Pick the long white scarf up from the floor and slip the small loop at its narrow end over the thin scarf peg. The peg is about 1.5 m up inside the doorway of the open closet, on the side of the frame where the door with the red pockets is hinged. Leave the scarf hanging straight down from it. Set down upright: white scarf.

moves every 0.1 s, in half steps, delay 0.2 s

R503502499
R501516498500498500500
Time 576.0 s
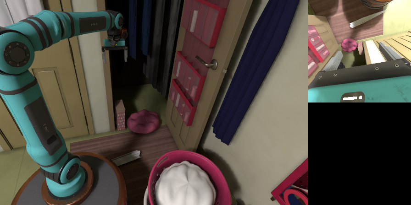C538 R453620497500600500406500467110

R498540499499494497500
R494572499500488496500
R490602501501482491500
R487622502502478489500
R486634504502476489500
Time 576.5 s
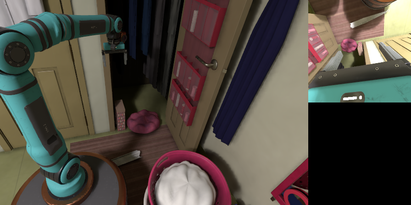C538 R452629497502600500408502462110

R486640504502476489500
R485642505502476489500
R487642506501476491500
R485642505501476491500
R487642506502476492500
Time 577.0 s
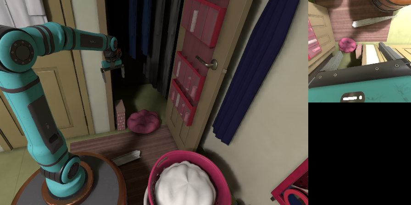C538 R448660498511599502417510445110

R486642504503476490500
R485642505502476492500
R485640503502474492500
R485640503502474492500
R484640500502474492500
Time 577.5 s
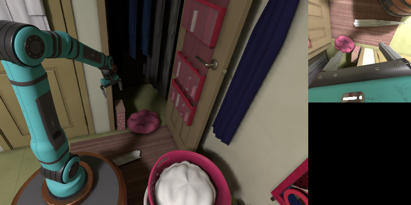C538 R445689499517598505429516432110

R484642500501472494500
R483642497501472494500
R481642496500470496500
R481642493502470497500
R482642492501468498500
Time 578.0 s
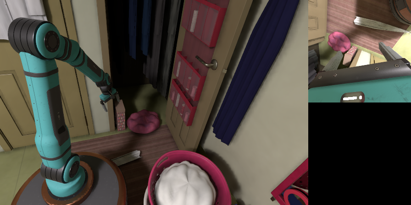C538 R442715499520598509443519420110

R481642489502466501500
R480640486500464504500
R479640484499462506500
R480636482498462508500
R479630481497462510500
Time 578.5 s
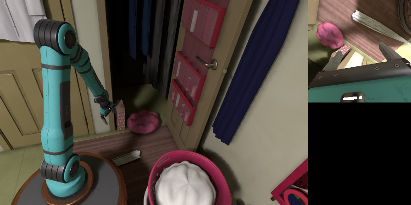C538 R438744497517598514463519409110

R478624478496462514500
R475624472493462519500
R472628465491460523500
R468634456489458526500
R465632449486456531500
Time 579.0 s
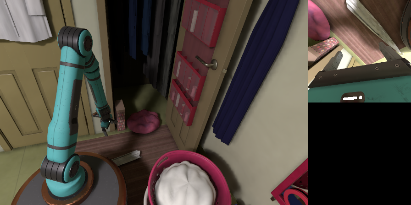C538 R432771492504599513488514402110

R462630441484456535500
R459626435482456538500
R459624428481454540500
R458616425480454542500
R460608421480454542500
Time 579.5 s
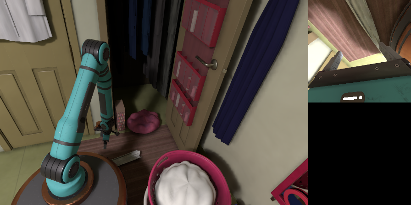C538 R424797480478598500517504402110

R467594425480458539500
R474576437484464532500
R483554453489474524500
R490530473492486514500
hold
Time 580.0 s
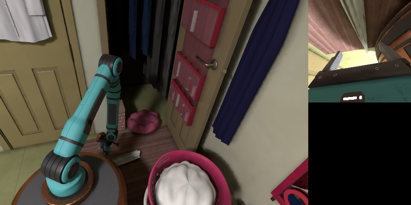C538 R418816466457588480544500410110

R499504497499498502500
hold
hold
hold
hold
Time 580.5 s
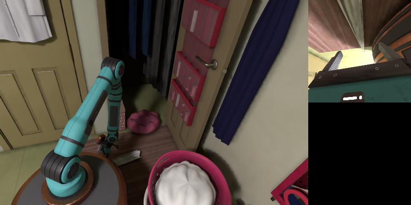C538 R417817465456587477546500411110

hold
R502502501
R501502503
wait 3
R518516508499500502500
R537534519497500505500
R564556533495500509500
R580570542494500510500
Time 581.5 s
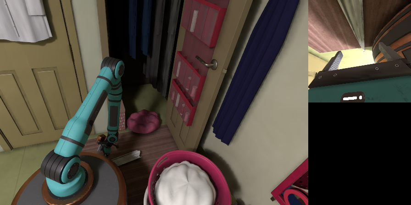C538 R418818466455587477546500411110

R592580549494500510500
R597584552496500511500
R597584552496500511500
R592580549494500510500
R578570541495500509500
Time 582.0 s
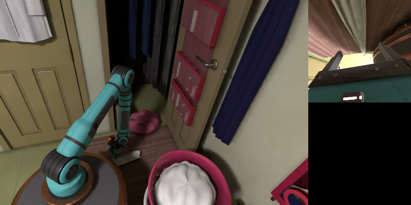C538 R435833475449582474546500411110

R561554531496500507500
R537534519
hold
hold
hold
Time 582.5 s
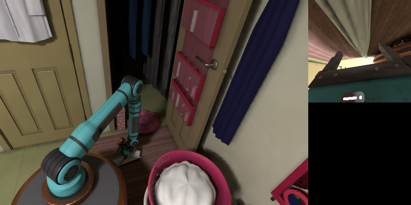C538 R449844481444578471546500411110

R500502500
hold
R500514500
R500536500
R500556500
R500570500
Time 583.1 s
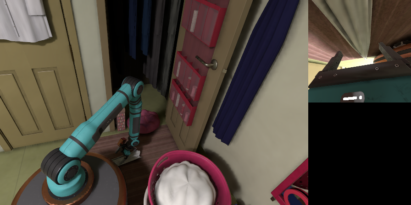C538 R449847482444578471546500411110

R502566501
R500556500
R502538501
R500522500
hold
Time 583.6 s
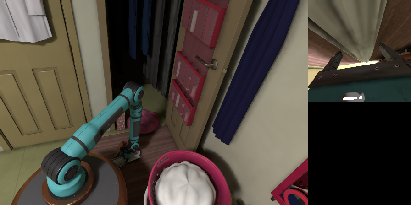C538 R449858482444578471546500411110

hold
R500502500500500500460
R500502500500500500460
R500502500500500500460
R500502500500500500460
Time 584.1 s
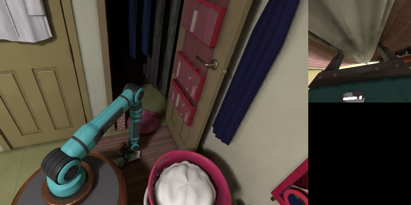C538 R449859482444578471546500411082

R500502500500500500490
R500502500500500500490
R500490500500500500490
R500468500500500500490
R499436502503504502490
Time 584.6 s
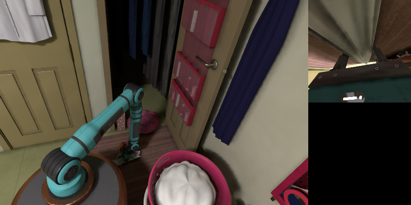C538 R449858482445578471546500411059

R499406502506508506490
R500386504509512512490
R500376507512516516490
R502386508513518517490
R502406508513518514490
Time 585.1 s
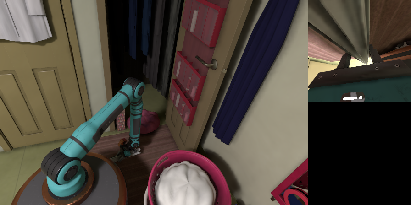C538 R449840482440577478541506409049

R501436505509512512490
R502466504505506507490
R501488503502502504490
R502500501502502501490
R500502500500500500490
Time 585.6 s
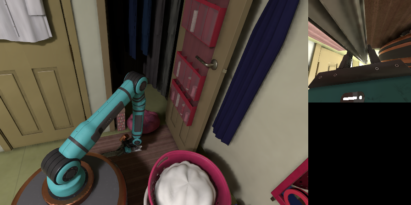C538 R449827484433573488532514407034

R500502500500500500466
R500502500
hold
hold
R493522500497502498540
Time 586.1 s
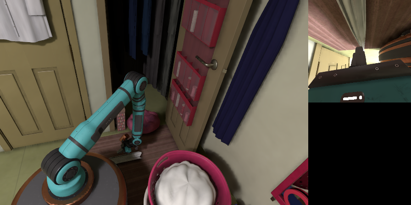C538 R449827484433573488532514406000

R486542504492502493540
R476570505486504488540
R473582507486506485540
R472580505485506487540
R476566505488506489540
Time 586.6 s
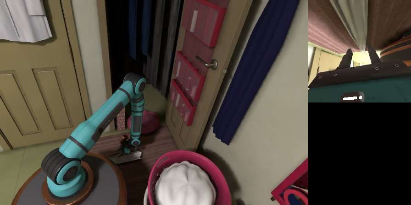C538 R446838485437576484531506405077

R486542504492502493524
hold
R497508501
hold
hold
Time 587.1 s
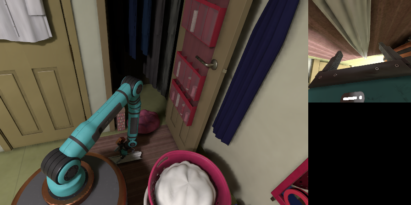C538 R443844485440578482529500404110

hold
R500524500
R500546500
R500566500
R500570500
R500562500
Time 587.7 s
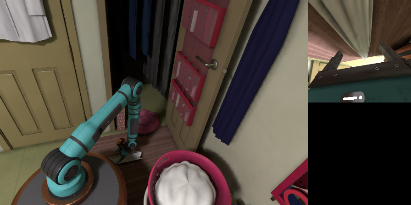C538 R443850485440578482529500404110

R500550500
R500530500
hold
hold
R502502501500502500460
